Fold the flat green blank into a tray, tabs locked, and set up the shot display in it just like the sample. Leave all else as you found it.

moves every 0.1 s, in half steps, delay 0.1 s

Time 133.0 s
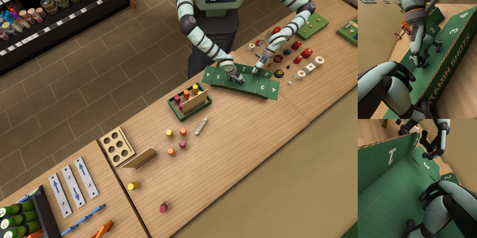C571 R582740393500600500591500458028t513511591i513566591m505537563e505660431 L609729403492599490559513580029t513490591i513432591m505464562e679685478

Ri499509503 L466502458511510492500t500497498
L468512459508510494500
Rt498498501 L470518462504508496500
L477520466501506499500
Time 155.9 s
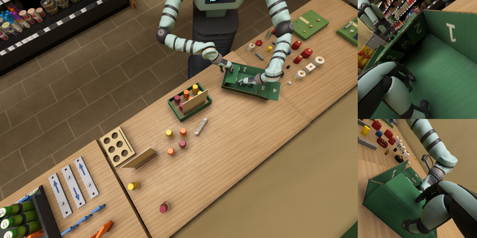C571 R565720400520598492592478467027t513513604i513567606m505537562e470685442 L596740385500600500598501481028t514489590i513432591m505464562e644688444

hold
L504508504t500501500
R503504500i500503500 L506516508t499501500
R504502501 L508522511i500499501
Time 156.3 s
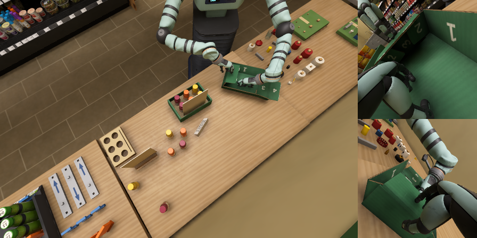C571 R565720400519598492592479467027t513513604i513568606m505537562e470684442 L596740385499600500598501481028t515489590i513432591m505464562e644687444

R503500503
R501498501 L507522507
R500496500i500501500 L506522506t502502501
R500496500501500501500 Li500500502
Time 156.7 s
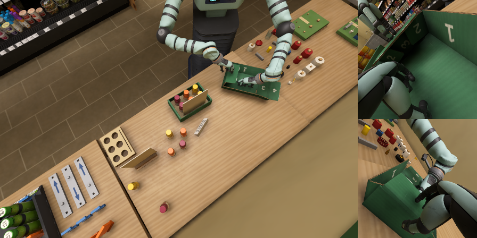C571 R565719401518598493592480466028t513513604i513569606m505537562e470684442 L596740385499600499598501481028t512488590i513431591m505464562e645688445

Ri499500499
Li500501502
R501500499i500499499
Ri500499500
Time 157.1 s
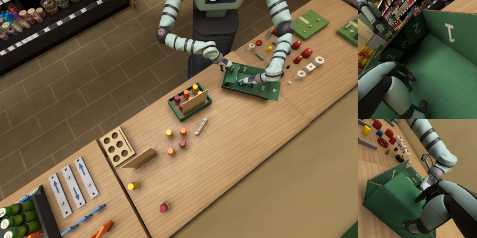C571 R565719401518598493592481466028t513512604i513568605m505537562e470683442 L596740385499600499598500481028t512488590i513432591m505464562e645688445

Lt502503501
Ri500499500
R501502499
R501504499i500498500
R501506499 L507514504t501503501i500501502
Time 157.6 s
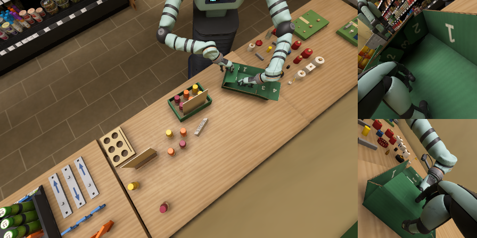C571 R565719401518598493592481467027t513512604i513568605m505537562e470683442 L596740385499600499598500481028t512489591i513432591m505464562e645688445

R501506499 L506500506
R500506500 L508472523500490500500
Ri499497500 L508438545500476500500t501501500
L508420565500462500500t500499499i500500499
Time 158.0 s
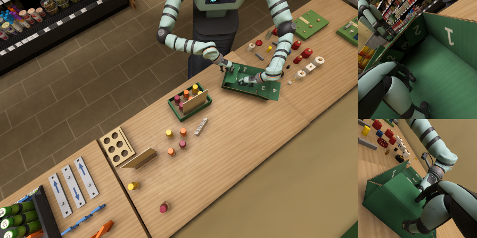C571 R565719400519598493592480467027t513512604i513568605m505537562e470684442 L597738387500600500599500484030t513491591i513433593m505464562e649688447

Ri499497500 L507424581500450500500t500498499
L507448586501442501500
L505476585503442503500
Ri500496500 L506506571503450503500
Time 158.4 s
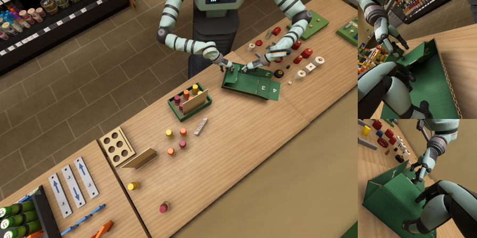C571 R565719401519598493592480467027t513512604i512568605m505537562e469684442 L599724403501600499598499519029t513490591i513433592m505464562e669682460

L504532550501462501500
L501538524501478501500
Ri500496501 L497528500
L493516484
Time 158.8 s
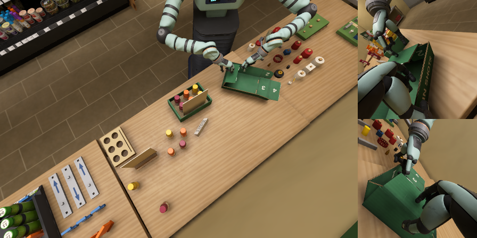C571 R565719401519598493592480467027t513512604i512567605m505537562e469684442 L600728414500600499588500547028t513489591i513433592m505464562e676682471

L490504479
Ri500496500 L490496476
L490494476
L492494483
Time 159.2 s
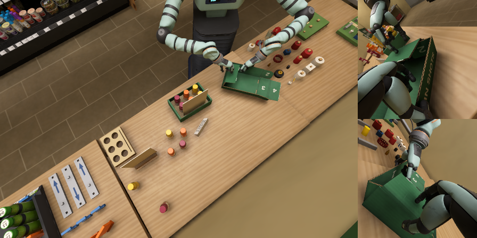C571 R565719401519598493592480467027t513512604i512567606m505537562e469684442 L599730409500600500588500547028t513489591i513433592m505464562e673684468

hold
R500504503i501497499 L500488506
Ri502498499 L503478517t500498499
L503464514
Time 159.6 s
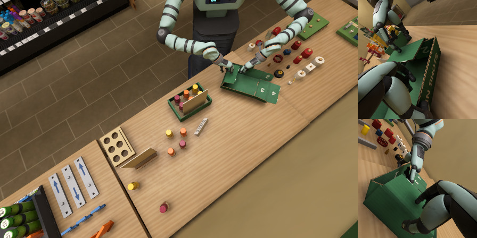C571 R565720400518598493592480466026t513512604i512565606m505537562e469684442 L598730407499600500588500547029t513490591i513433592m505464562e673684466

L500452503
L492456469501496496500
L482470431504492493500t500501500
Ri501499500 L470482402507490490500
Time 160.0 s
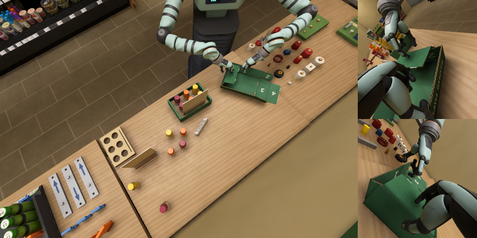C571 R565720400518598493592480466026t513512604i513565605m505537562e470684442 L598721406501600500588499548027t513488590i513433592m505464562e673679464

Ri501499501 L463488387509488486500
L455500384510486482500
Ri501500501 L448514388511486480500
L461532421506488486500
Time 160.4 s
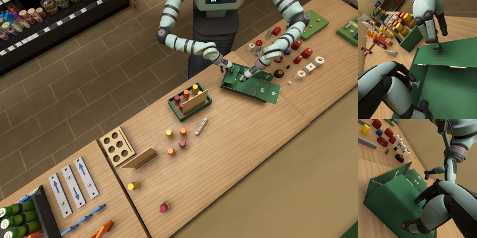C571 R565720400518598493592480466026t513512604i513565605m505537562e470684442 L590719383510599508583487555028t513489590i513433592m505464562e654676445

L482548467
Ri500499500 L497538494497498497500
L506524503
Ri500499500 Li499495503
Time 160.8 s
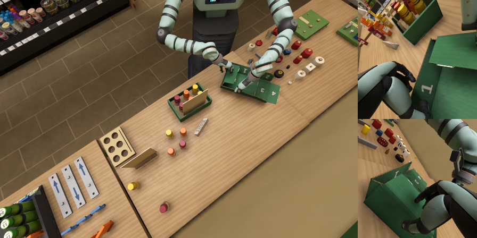C571 R565720400518598493592480466027t513512604i513567606m505537562e470684442 L585725372515598512579481559026t513489590i514436588m505464562e640677438

Li499495504
Ri500499500 Li499494505
L501516504503506497500i498493506
R501504499503500503500 L497516506503516497500i498492507
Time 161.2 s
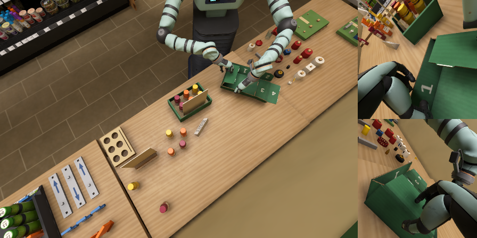C571 R565720401518598493592480466027t513512604i513566606m505537562e470684442 L585726372515598511579481559026t513489590i514436587m505464562e639677438

R501506499 L493516507503518497500i498490507
R500506500501500504500 L496516513501514496500i498489507
R497508500500500506500i499501500 L501506513i500496501
R499508501501500507500 L506496511500504500500i501504498
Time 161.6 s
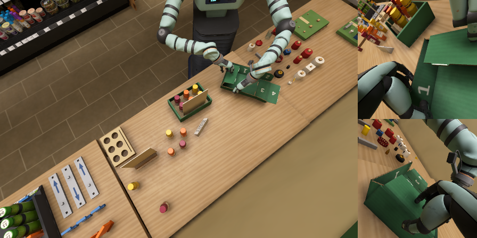C571 R565720400518598494592481466026t513512604i513566605m505537562e470683441 L584728372517598510584480550030t513489590i512428594m505464562e638678438

R499510501503500508500 L507496513i501505497
R500510500503500508500 L506498511i500504498
R497512500500502503500i499499500 L504500510
R496518501496502490500 L503498508i501505498
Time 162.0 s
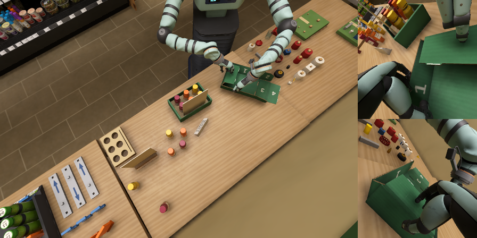C571 R565720401514599495593485467027t513512604i513567605m505537562e471682441 L585728375517598510585480549030t513489590i512428592m505464562e640678439

R496522501493500479500 Li501506498
R494524500492500475500 L503498506i501507498
R496524501493502484500 Li501507498
R497520500499502501500i499498500 L501498504i501508499
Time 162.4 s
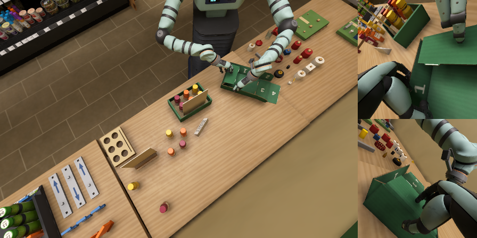C571 R565721401530595490589468468027t513512604i513568605m505537562e467689446 L585728375518598510585480549030t513489590i513429591m505464562e641678439

R501518499504500513500i499496500 Li501508499
R501520499506500517500
R501500501500500497500i499494501 L503498500500500500500i501508498
Ri500493501
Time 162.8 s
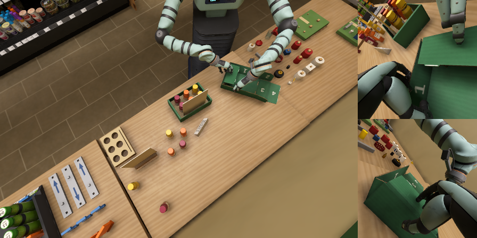C571 R564722401529595490590470468029t513512604i512571605m505537562e467689446 L585727376518598510585480549029t513489590i513431591m505464562e641678439

Ri500493500
Ri500495500
Li500502500
Li500501500
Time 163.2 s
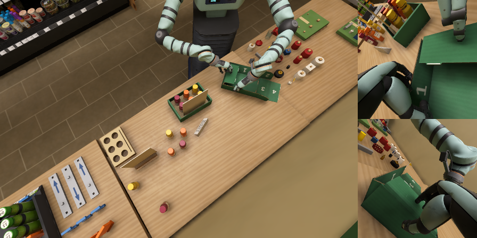C571 R565722401533594489588465468027t513512604i512566605m505537562e466690447 L585728375518598510584479549026t513489590i514436590m505464562e642678439

Li500500501
Li500499500
Ri501497500 Li500499500
R499502501500502503500 Li500499500
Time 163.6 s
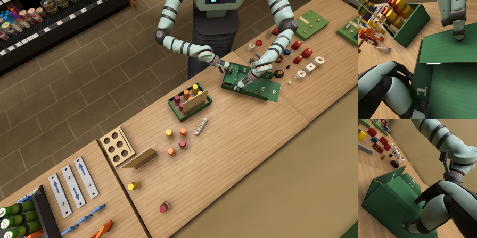C571 R565721401532594489588466468026t513512604i512566606m505537562e466690447 L585727375518598510584480549027t513489590i513435591m505464562e642678439

R494500503 Li500498500
R490498504499500504500
R490496504500500506500
R493494504i500497499
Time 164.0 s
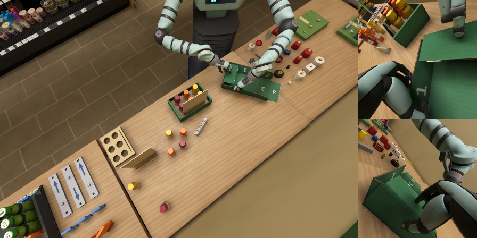C571 R563721401531594488589467468026t513512604i513566606m505537562e465690447 L585728375518598510585480549028t513489590i513433591m505464562e642678439

R494490506501500504500
R496490504501500504500
R497492503i500499500 L500498503
Ri500500501
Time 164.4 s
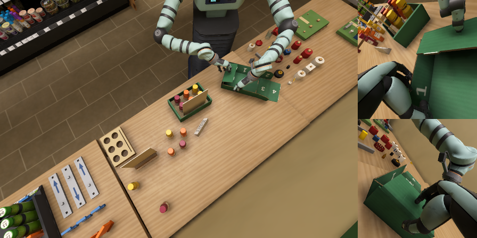C571 R562719401529595489589469467026t513512604i513564605m505537562e464688447 L585728375518598510585480549028t513489590i513433591m505464562e642678439

Ri500501500
Ri500501500
Li500499501
hold
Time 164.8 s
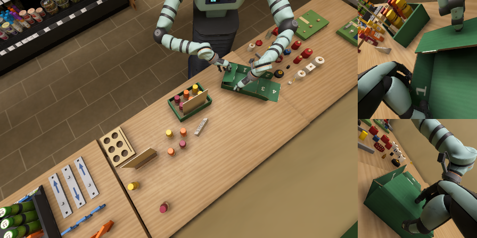C571 R562719402528595489590470467026t513512604i513566605m505537562e464687446 L585728375518598510585480549028t513489590i513433591m505464562e642678439

hold
hold
R501500501i500501500
R501504501501498501500 L501496504
R501506501501498504500 L501496507
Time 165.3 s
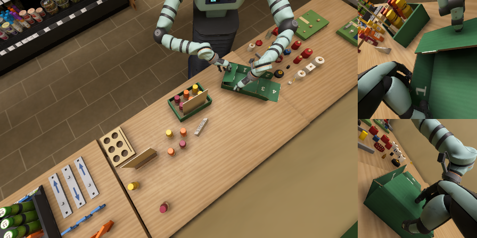C571 R562719401528595489590470468027t513512604i513566605m505537562e464687446 L585728375518598510585480549028t513489590i513432592m505464562e642678439

R500508503503500506500 L501498507
R500508503503500506500 L501498507i500501499
R499508501501500504500i500497500
R499510501501500504500
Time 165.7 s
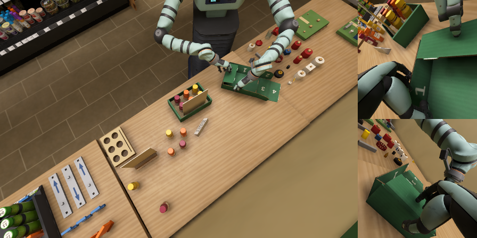C571 R562721401526596491591473468028t513512604i512569605m505537562e465687446 L586728376518598510585480549028t513489590i513432592m505464562e643678440

R499512501501500507500i500495500 Li500501500
R499512501503500508500
R499514501503500508500i501492501 Li500502500
R500518500504500510500i501490501
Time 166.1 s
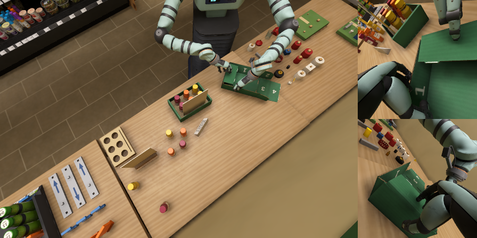C571 R562722402523597492591475468030t513512604i512572605m505537562e466686445 L586728377518598510584480549028t513489590i513432591m505464562e643678440

R503522500504500510500i501489500
R506526500503500511500i501487500 L501498501
R500498500500500500500i502486500 L501500499
Ri503486500 L501500499
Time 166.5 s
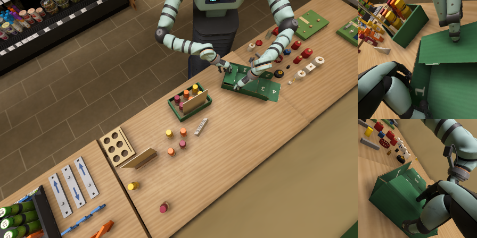C571 R563722402521598493592478468029t513512604i511571605m505537562e467685444 L586727377518598510584479550028t513489590i513432592m505464562e642678440

hold
Ri501491499
R499504504
Ri501492499 Lm500500501
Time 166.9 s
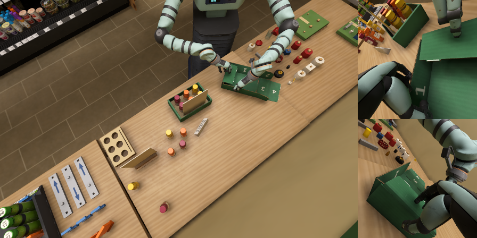C571 R563721401523597493592476468026t513512604i513565606m505537562e466685444 L586728376518598510585480549028t513489590i513433591m505464562e643678440

Ri501493499 L500496500
R499506501 L499492493500494500500
Ri501494499 L497484486500490500500i500499500
R497508503 L496474487i500499500
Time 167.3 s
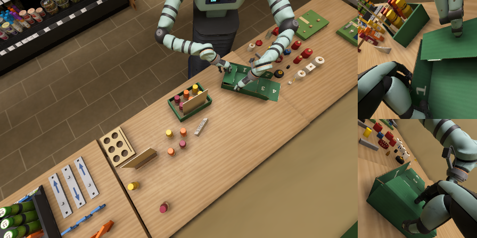C571 R563721401522597493592476468026t513512604i513564605m505537562e466685444 L586727376517598511584480551028t513489590i513433591m505464563e642678439

Ri500495499 L499468499
Ri500495500 L514460531494500508500
L531458568489500517500
Ri500495500 L541474600489500517500
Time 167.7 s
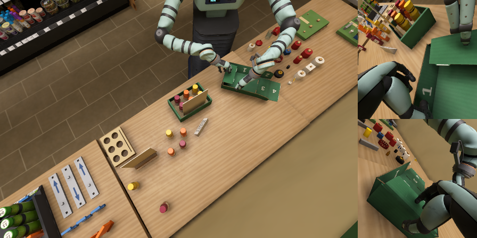C571 R563721401523597493592476468026t513512604i513566605m505537562e466686444 L586721376515598509583482553028t513489590i513433591m505464563e646676440

L542494619491500517500
L538508626494500514500
L531520619494502511500
Ri501496500 L520540585
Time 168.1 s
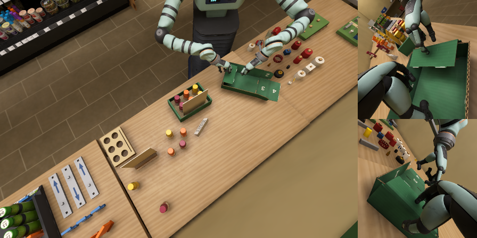C571 R563721401523597493592476468026t513512604i512565605m505537562e466686444 L595719400503600501584497555028t513489590i513433591m505464563e669678458

L507554547
L499542513
L494522494
L493508484
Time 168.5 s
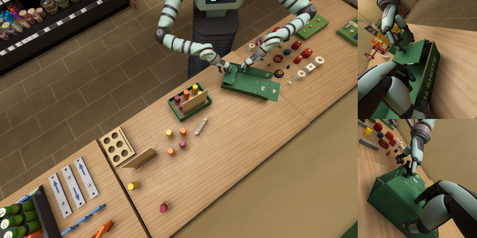C571 R563721401522597493592476468026t513512604i513566605m505537562e466686444 L598728411500600499584500554028t513489590i513433591m505464563e675682468

R499508501i500497499 L490500482
R499510501 L492496483
R497510503 L493496484
Ri501496500 L494496489
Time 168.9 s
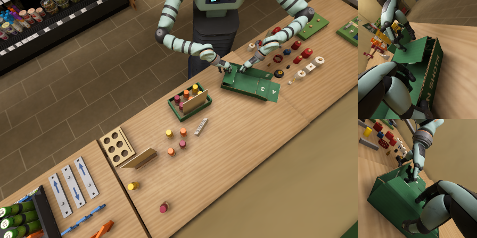C571 R563722401522597493592476468027t513512604i512566605m505537562e467686444 L596729408500600500584500554029t513489591i513433591m505464563e672683466

R499506504 L496496496
Lt499499500
Ri501497501
hold
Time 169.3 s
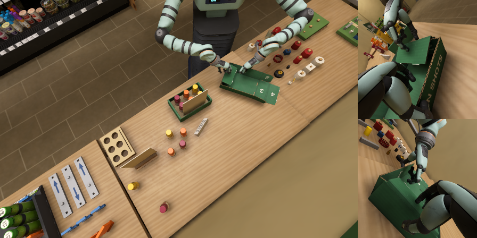C571 R563723401522597493592477467026t513512604i512566605m505537562e466686444 L596729406500600500584500554029t513490591i513433591m505464563e672683464

Ri502497501
L499496501500502500500
L501490510500514500500
Ri501498500 L503480517500526500500
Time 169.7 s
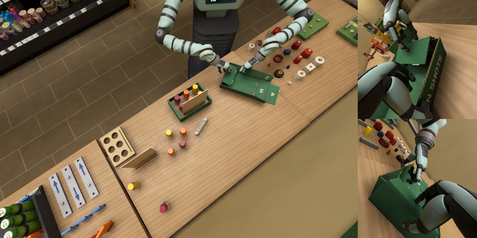C571 R563722401522597492592477467026t513512604i513566606m505537562e466686445 L596729406500600500585500552029t513489591i513433591m505464563e672683464

L504460501500530500500
L504446476500532500500
R500504503 L502460451501538499500
L497486438501544499500
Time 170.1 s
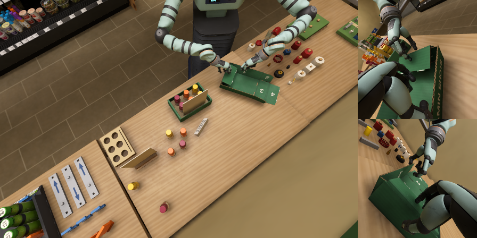C571 R563723401522597492592477467027t513512604i513566606m505537562e466686445 L597721404500600499595500530028t513489591i513433591m505464563e672679462

L497508441500548500500
L497522449500550500500
L497536458499548499500
Ri501498499 L499548465499546499500
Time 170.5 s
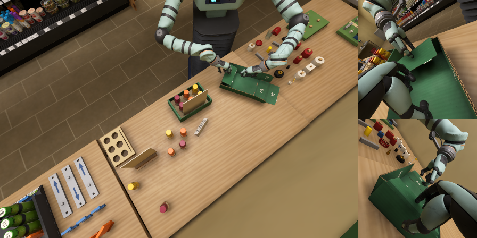C571 R563723401522597493592477467026t513512604i513566606m505537562e466686444 L596724391500600501600500494028t513489591i513433591m505464563e659680450

L500560477499534499500
L500564489499518499500
Ri501498500 L501550496499508499500
L501532501
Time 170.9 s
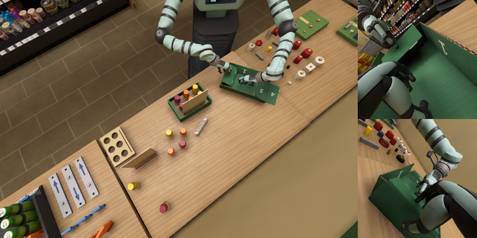C571 R563723401522597493592477467027t513512604i513567605m505537562e467686444 L596737386500600501596500472028t513489591i513433591m505464563e646684443

L500522503
L500516503
R499502504i500498501
R496502501 Lt501501500
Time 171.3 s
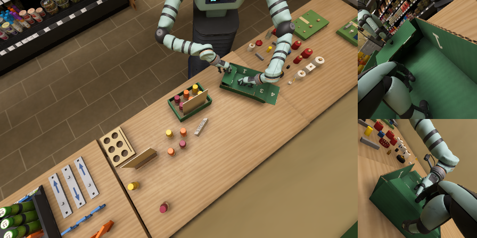C571 R563723402522597492592477468027t513512604i513567605m505537562e467686445 L596740386500600500596500472028t512489590i513432591m505464563e643686443

R496502501i500497501 Li500500501
R494502503499502501500 L501514501
R494504503
R494504503501504501500
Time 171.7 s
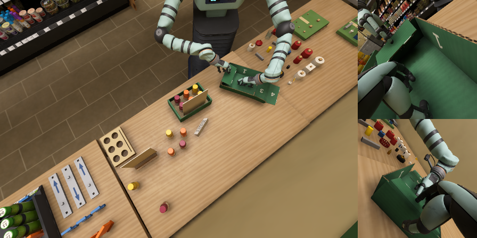C571 R562723402522597492591477467028t513512604i513569606m505537562e466686445 L596740386500600500596500472028t513489590i513432591m505464563e643686443

R493504501i501494499
R493504501501502501500i501492499 Li499500502
R494506503501502501500i501491499
R494506503500504503500i501489499
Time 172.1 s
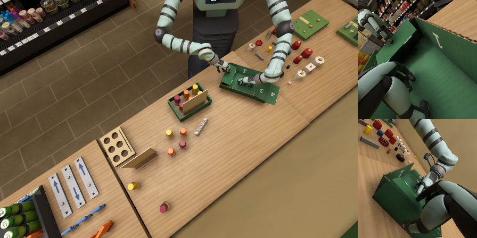C571 R561723403522597492591477465029t513512604i513572605m505537562e465687446 L596740386500600500596500472028t513489590i513433591m505464563e643686443

R494506503i501488499 Li499499502
R494506503501502501500i501486499
Ri501485499 Lt501502501
R494506500i502483499
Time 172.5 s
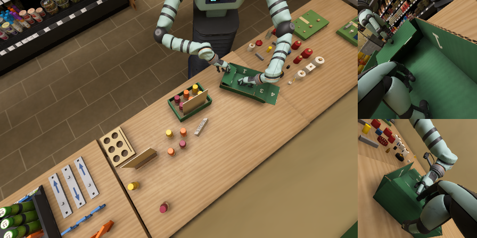C571 R561723403522597491590476463030t513512604i512573605m505537562e464687446 L596740386500600500596500471028t513489590i513432591m505464563e643686443

Ri502482499
Ri502481498 Li499499502
R496504499i502480498
R497498500501500507500i502479498 L501514501
R499490499504500513500i502479498
R500486500507500516500i502480497
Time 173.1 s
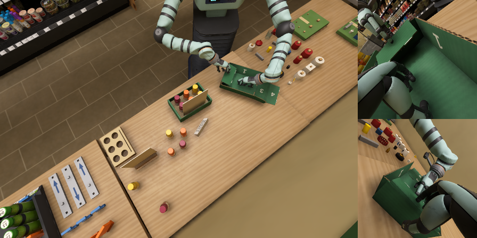C571 R561722403520598492590479463028t513512604i512568605m505537562e465687446 L596740386500600500596500471028t513489591i513433591m505464563e643686443

R499486499507500518500 Li499498502
R497490500508500520500i501488498 Lt500501500
R497494500508500520500i501495500
R501498499506500517500i500503502
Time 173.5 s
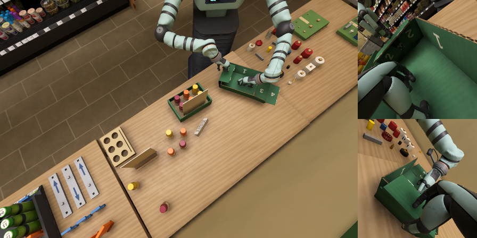C571 R560720403507600497592493462018t513512604i514549602m505537562e468680441 L596740386500600500596500471028t513489591i513433591m505464563e643686443

R504502499506500514500i499509502 Lt501501500i499497502
R503504500506500511500i499512503
R500508500504500510500i499515503
R500512500503500508500i499517503 Li499496502
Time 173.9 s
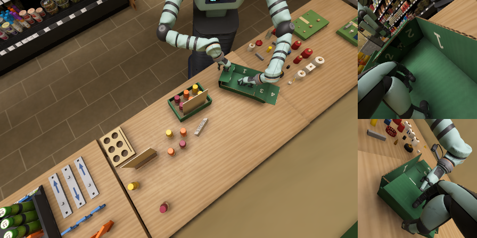C571 R560719403497600501593503462019t513512604i514551603m505537562e471676438 L596740386500600500596500471028t513489590i513433591m505464563e643686443

R500514500i498519502
R500518500503500506500i498521502
R497520500i498521502
R497522500501500507500i499519501
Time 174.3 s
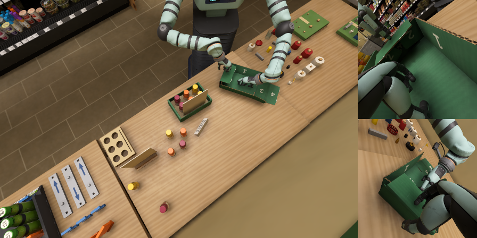C571 R560719403494600502592506462025t513512604i513563604m505537562e473674437 L596740386500600500596500471028t513489590i513433591m505464563e642686443

R496522499503500508500
R496520499504500510500i500506500 Li499495502
Ri500501500
R499518499i500497501 Lt502501500
